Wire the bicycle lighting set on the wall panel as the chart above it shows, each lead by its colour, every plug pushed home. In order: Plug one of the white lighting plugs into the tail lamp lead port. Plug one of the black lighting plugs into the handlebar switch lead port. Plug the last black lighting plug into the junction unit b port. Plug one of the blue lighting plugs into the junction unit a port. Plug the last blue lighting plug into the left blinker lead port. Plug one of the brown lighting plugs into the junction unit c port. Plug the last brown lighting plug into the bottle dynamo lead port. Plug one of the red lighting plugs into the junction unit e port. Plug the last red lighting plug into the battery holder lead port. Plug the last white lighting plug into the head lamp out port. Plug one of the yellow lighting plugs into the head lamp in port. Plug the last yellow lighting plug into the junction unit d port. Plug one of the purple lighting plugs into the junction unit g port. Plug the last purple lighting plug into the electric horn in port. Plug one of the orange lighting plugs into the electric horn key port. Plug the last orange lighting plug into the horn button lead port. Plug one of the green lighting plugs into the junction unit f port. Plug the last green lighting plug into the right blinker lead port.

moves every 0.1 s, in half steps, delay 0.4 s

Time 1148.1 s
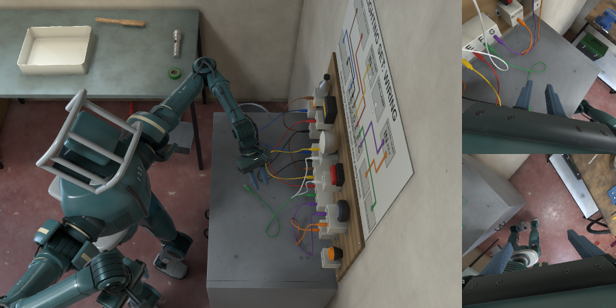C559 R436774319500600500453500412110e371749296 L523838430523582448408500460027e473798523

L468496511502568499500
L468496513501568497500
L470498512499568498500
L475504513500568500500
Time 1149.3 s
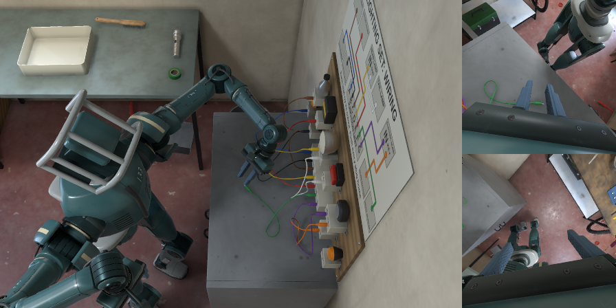C559 R436774319500600500453500412110e371749297 L508841437449582473453500588027e489796510

L504528518499568498500e525500462
L506532519500568500500e523500463
L510538518500568500500
L515556518500566500500
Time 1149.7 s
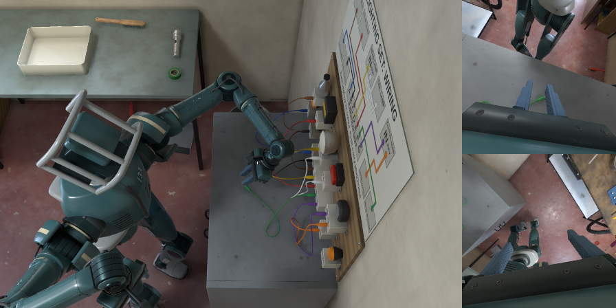C559 R436774319500600500453500412110e371749297 L508847440442582500500500600027e497796501

L520572521499562498500
L520576521499552498500
L518566515500540500500
L513544508500526500500
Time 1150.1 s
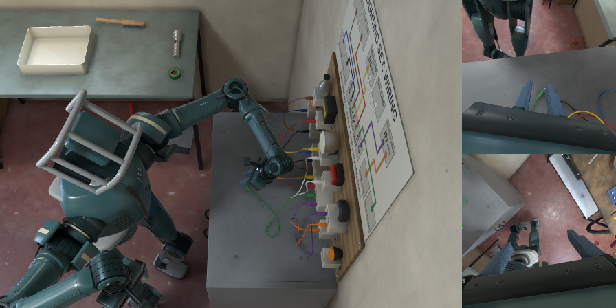C559 R436774319500600500453500412110e371749297 L510855444449582527547500588027e502797493

L508524506499514498500
L503510503
hold
L499500498500500500500
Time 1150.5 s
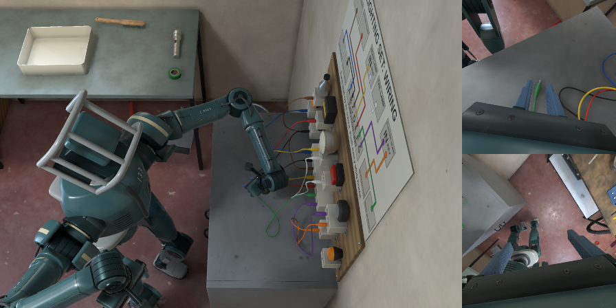C559 R436774319500600500453500412110e371749297 L513868447459581541571500570027e504802488

hold
L500502500
L500518500500502500500e502498495
L498534501500506500500
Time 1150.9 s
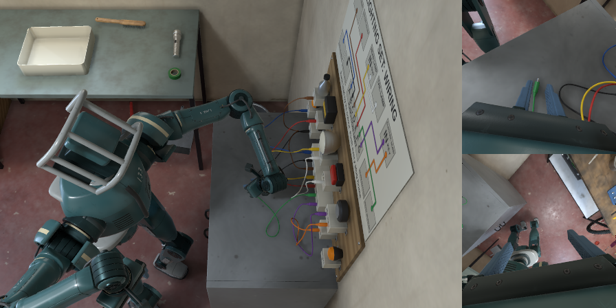C559 R436774319500600500453500412110e371749297 L514870448461582542573500568027e504802488

L499538498
L499534498
L500526500
L500518500
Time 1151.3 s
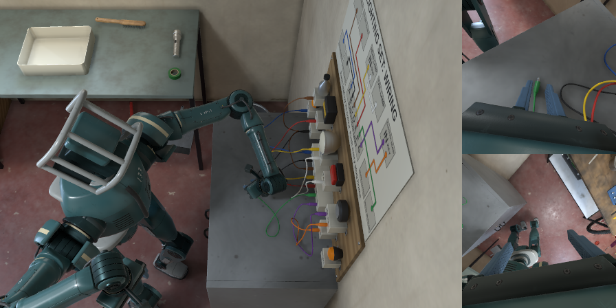C559 R436774319500600500453500412110e371749297 L514872448461582543574500567027e504802488

L500510500
hold
L500502500498500501500
L500502500498500501473
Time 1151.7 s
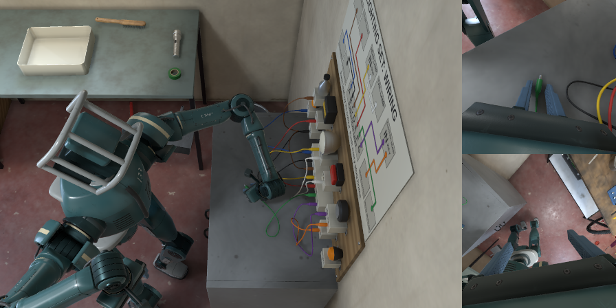C559 R436774319500600500453500412110e371749297 L514879448462582544575500566027e505805486

hold
hold
hold
hold
hold
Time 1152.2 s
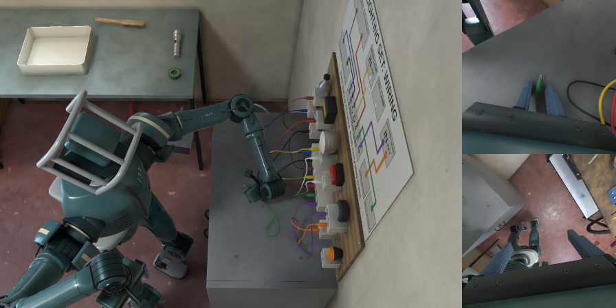C559 R436774319500600500453500412110e371749297 L514879448462582543575500566022e505805486

hold
hold
L501478496500494500500
L501454489500486500500
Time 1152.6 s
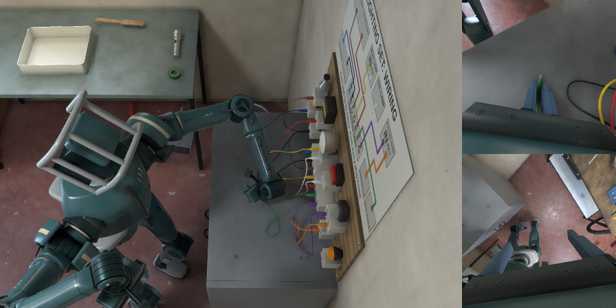C559 R436774319500600500453500412110e371749297 L514879448462582543575500566011e505805486

L497428484499468498500
L489418480499450498500
L484420478497436499500e486472534
L481430477498432501500e482476534
L484440472500430500500e482480534
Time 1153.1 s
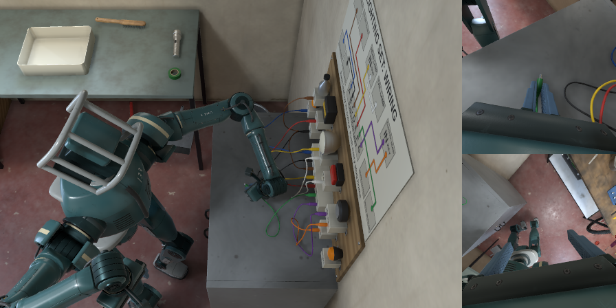C559 R436774319499600500453500412110e371749297 L513871446458582538567500574011e504802487

L486448467499432498500
L489454461499432498500
L492462458499430498500
L493466456500430500500
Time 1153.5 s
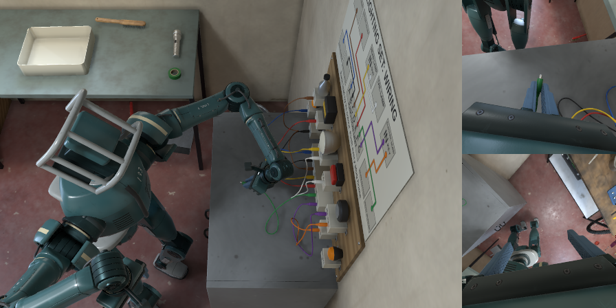C559 R436774319499600500453500412110e371749297 L510856440446583514525500597011e500797495

L495466455500432500500
L497466454500432500500e481490525
L500468456501430497500e478488529
L499472454502430499500e482494523
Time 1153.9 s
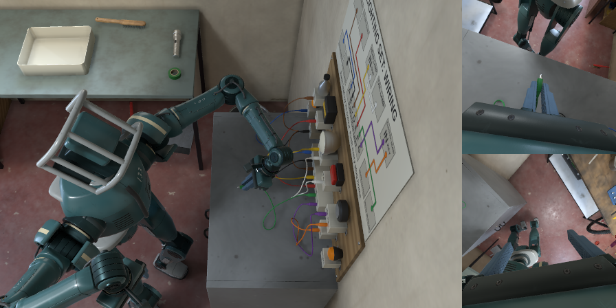C559 R436774319499600500453500412110e371749297 L509848433447584490482500598011e497796499

L502478451500432500500e485494518
L505486447498432501500
L508490444500432500500
L508492444500432500500
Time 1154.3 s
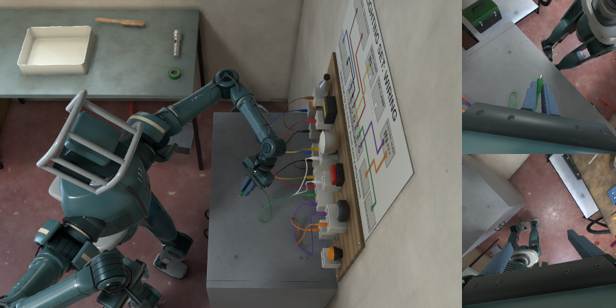C559 R436774319499600500453500412110e371749297 L509841422461585465432500573011e493794506

L508494444498432501500
L509494446499432503500
L512494447499432503500
L515498446498432501500
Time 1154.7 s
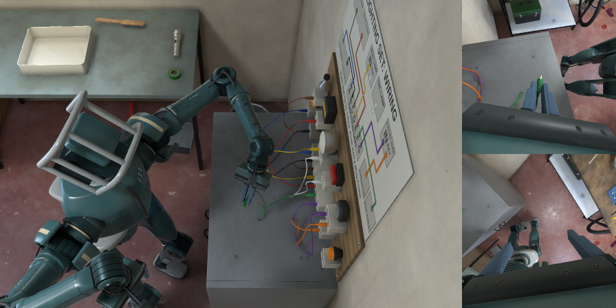C559 R436774319500600500453500412110e371749297 L510838412480586452408500538011e491793507

L518502447498430501500e530472445
L522504448499430503500e534468433
L526506447498432501500e536472420
L531512447500432500500e537478409
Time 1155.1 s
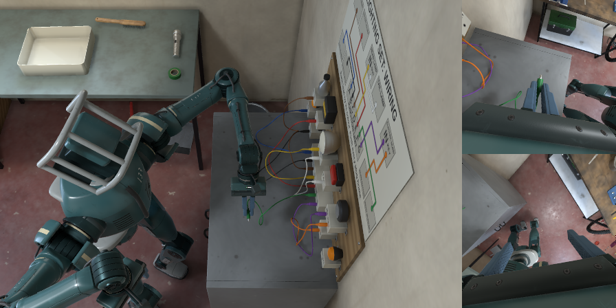C559 R436774319500600500453499412110e371749297 L514837399509585448401500484011e496790501

L531512447497430499500e532480402
L533512449497430499500
L538514451499430498500
L549518452499430498500
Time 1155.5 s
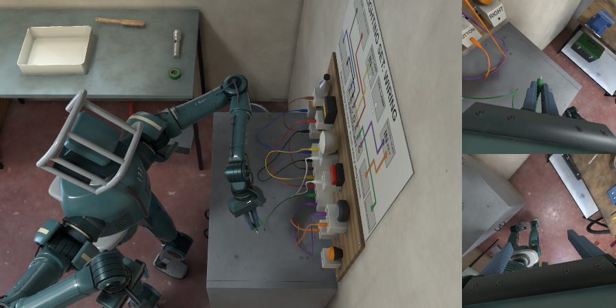C559 R436774319499600500453499412110e371749297 L519838390530585456418500443011e501786490

L560524454499432496500e507506390
L579532458499440498500e501514403
L595536463499450498500e498524418
L602540471497466499500e498534437
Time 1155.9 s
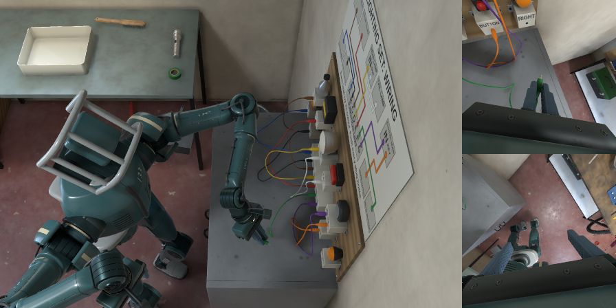C559 R436774319500600500453499412110e371749297 L528842378550584479461500408011e509783462

L601538480497482499500e498534456
L586532492
L566524496
L542516498
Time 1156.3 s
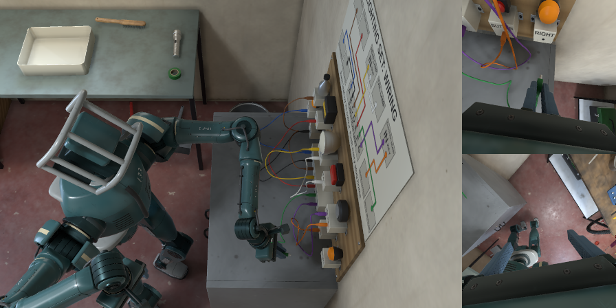C559 R436774319500600500453499412110e371749297 L546849371555583499497501400011e509787444

L523508499500500500500
L511502501
hold
hold
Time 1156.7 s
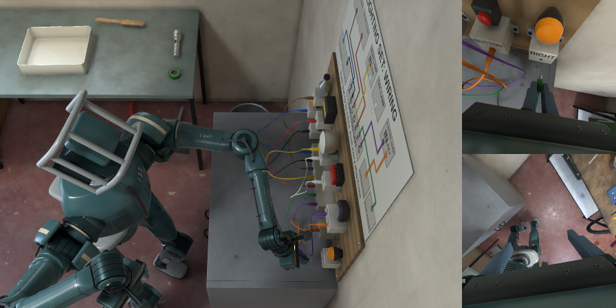C559 R436774319500600500453499412110e371749297 L560855370555583500500500400011e508793440

hold
hold
L510498505
L522496509
L526498508
